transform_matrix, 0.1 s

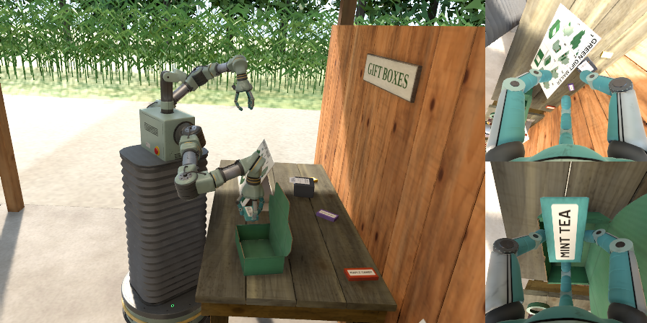R 86 -609 146, 0 0 -100, 52 -85 0, 59, tips 0 -41 146, 33 18 146, -30 17 146. L 457 -114 473, 12 -21 -97, 88 48 1, 51, tips 0 33 146, 29 -17 147, -29 -17 147. Base. Camera -821 -1592 904, 61 71 -36, 77 -64 5
right matrix: 0.851 0.524 0.002 0.086 0.524 -0.851 0.002 -0.609 0.003 -0.001 -1.000 0.146; gripper: 0.059; thumb: 0.000 -0.041 0.146; index: 0.033 0.018 0.146; middle: -0.030 0.017 0.146
left matrix: -0.467 0.876 0.119 0.457 0.852 0.482 -0.206 -0.114 -0.238 0.005 -0.971 0.473; gripper: 0.051; thumb: 0.000 0.033 0.146; index: 0.029 -0.017 0.147; middle: -0.029 -0.017 0.147
base: 0.000 0.000 0.000

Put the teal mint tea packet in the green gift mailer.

right matrix: 0.869 0.494 -0.004 0.054 0.494 -0.869 -0.004 -0.685 -0.005 0.001 -1.000 0.130; gripper: 0.044; thumb: 0.000 -0.032 0.145; index: 0.023 0.011 0.143; middle: -0.022 0.012 0.143
left thumb: 0.000 0.033 0.147; index: 0.029 -0.016 0.147
